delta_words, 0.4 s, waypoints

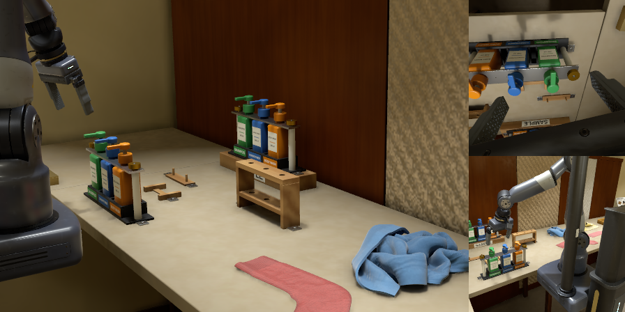R -391 302 1754, 23 94 23, -72 0 70, 110. Base. Camera 549, -1 24 97, 100 3 0

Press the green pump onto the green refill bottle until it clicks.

done
